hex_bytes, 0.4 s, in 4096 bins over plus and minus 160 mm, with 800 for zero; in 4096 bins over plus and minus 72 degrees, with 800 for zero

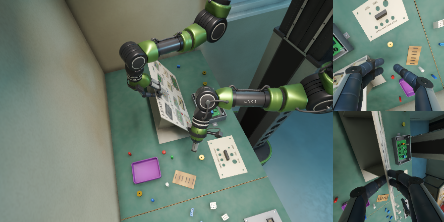R -104 670 500, 50 87 7, 86 -50 12, 0, tips 0 -9 145, 12 5 146, -12 7 147. L 60 758 304, 0 100 0, -35 0 -94, 20, tips 0 19 145, 12 -18 146, -12 -18 147. Base. Camera 926, -8 85 52, 100 9 0

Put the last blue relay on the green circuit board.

7F2808804800800800FFF80073085C80089783E8008C484F800800800800800800D61800800800800800800800800800800800800
